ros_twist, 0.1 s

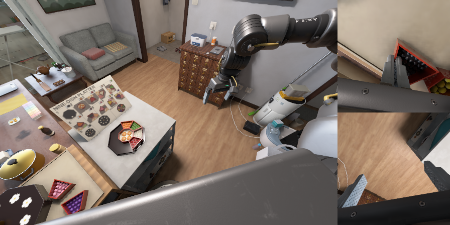R 454 -343 364, 0 0 -100, 0 100 0, 110. L 94 899 141, 0 0 -100, -93 38 0, 2. Base. Head -14 52. Camera 123 -18 771, 60 -15 -79, -24 -97 0

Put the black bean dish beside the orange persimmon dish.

right_twist: {linear: {x: 0.000, y: 0.000, z: 0.000}, angular: {x: 0.00, y: 0.00, z: 0.00}}
right_gripper: {position: 0.110}
left_twist: {linear: {x: -0.003, y: -0.001, z: 0.085}, angular: {x: 0.00, y: 0.00, z: 0.00}}
left_gripper: {position: 0.000}
cmd_vel: {linear: {x: 0.000, y: 0.000}, angular: {z: 0.00}}
head: {pan: 0.00, tilt: 0.00}
